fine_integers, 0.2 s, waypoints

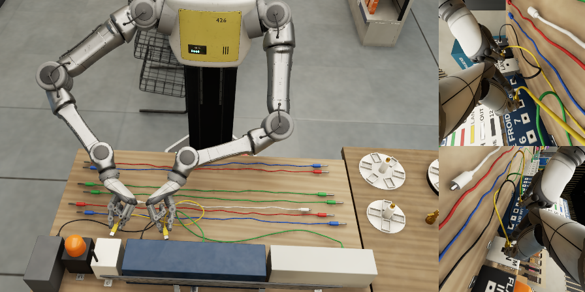R 741 -265 73, 80 -21 -56, 25 97 0, 5, tips 15 32 135, 19 57 136, 7 48 68, -11 46 60. L 741 -120 73, 81 20 -55, -24 97 0, 4, tips 16 -33 134, 19 -58 136, 7 -48 68, -11 -47 60. Base. Camera 1385 49 1246, -65 0 -76, -3 100 3
74062,-26534,7277,2746,21525,-1433,488,1542,3182,13475,1852,5737,13617,721,4843,6768,-1068,4623,5978,74112,-11998,7257,-2613,21460,1386,354,1572,-3332,13415,1852,-5790,13615,713,-4824,6796,-1119,-4656,5996,0,0,0

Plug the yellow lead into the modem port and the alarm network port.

74669,-26525,5842,2745,21525,-1435,0,1138,4765,12984,2076,4144,12992,721,4770,6816,-1065,4608,6008,74821,-11894,5832,-2613,21459,1386,0,1845,-5983,12443,2253,-3025,12297,712,-4774,6840,-1116,-4601,6018,-1,2,-3
